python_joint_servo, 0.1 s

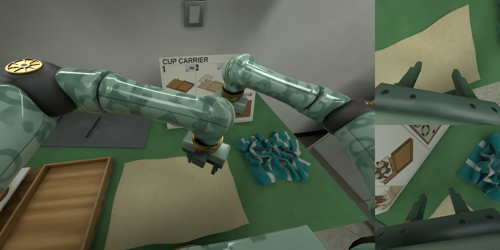R joints 84 43 -69 104 124 -126 140, 505 -208 110, 0 0 -100, -61 -79 0, 51. L joints 108 -3 -98 106 124 -96 100, 338 -82 108, -1 0 -100, -60 -80 0, 68. Torso joints 253. Base. Head -9 49. Camera 180 -12 484, 65 -10 -75, -15 -99 0
right.servo_j([1.466, 0.747, -1.208, 1.820, 2.168, -2.205, 2.450])
right.gripper.move(0.051)
left.servo_j([1.886, -0.048, -1.709, 1.852, 2.157, -1.677, 1.750])
left.gripper.move(0.068)
torso.move(0.253)
base.move(0.000, 0.000, 0.000)
head.move(-0.150, 0.849)

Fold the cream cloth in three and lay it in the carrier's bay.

left.servo_j([1.886, -0.049, -1.709, 1.851, 2.158, -1.678, 1.747])
left.gripper.move(0.065)
